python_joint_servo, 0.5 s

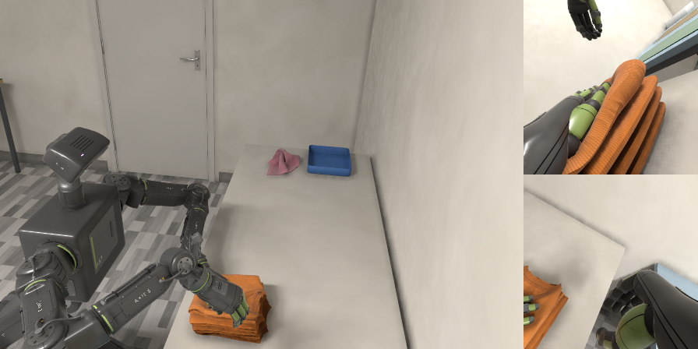R joints 108 57 -89 108 81 -71 58, 516 -202 985, 1 21 -98, 100 1 1, 29, tips 15 25 124, 21 69 125, 4 69 125, -12 70 122, -28 72 109. L joints 65 40 -92 122 -2 -41 74, 451 -29 798, 39 -39 -83, -59 58 -56, 30, tips 56 -104 74, 27 -144 97, 4 -153 102, -18 -145 97, -40 -123 85. Torso joints 286. Base. Camera 671 -1021 1827, -9 88 -47, 99 12 4
right.servo_j([1.888, 0.988, -1.550, 1.877, 1.416, -1.236, 1.004])
right.gripper.move(0.029)
right.move_thumb(0.015, 0.025, 0.124)
right.move_index(0.021, 0.069, 0.125)
right.move_middle(0.004, 0.069, 0.125)
right.move_ring(-0.012, 0.070, 0.122)
right.move_little(-0.028, 0.072, 0.109)
left.servo_j([1.135, 0.693, -1.604, 2.131, -0.028, -0.713, 1.300])
left.gripper.move(0.030)
left.move_thumb(0.056, -0.104, 0.074)
left.move_index(0.027, -0.144, 0.097)
left.move_middle(0.004, -0.153, 0.102)
left.move_ring(-0.018, -0.145, 0.097)
left.move_little(-0.040, -0.123, 0.085)
torso.move(0.286)
base.move(0.000, 0.000, 0.000)

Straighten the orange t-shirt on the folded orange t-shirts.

right.servo_j([1.889, 0.989, -1.549, 1.879, 1.417, -1.236, 1.005])
right.move_middle(0.004, 0.068, 0.125)
right.move_ring(-0.012, 0.069, 0.122)
right.move_little(-0.028, 0.071, 0.109)
left.servo_j([1.196, 0.703, -1.583, 2.180, 0.055, -0.753, 1.274])
left.move_ring(-0.017, -0.145, 0.097)
